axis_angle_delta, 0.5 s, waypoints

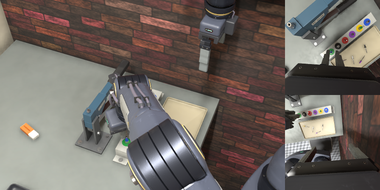R 349 -277 1032, 0 0 -100, 0 -100 0, 110. L 490 -76 855, 19 -17 -97, -65 -76 0, 18. Camera 151 464 1688, 32 -60 -74, -89 -46 -2

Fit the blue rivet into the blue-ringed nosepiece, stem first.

right position: 0.0 -0.1 0.0; rotation: -0.85 -0.49 -0.20 0.1
left position: 0.0 0.5 -1.8; rotation: 0.48 -0.40 0.78 0.1
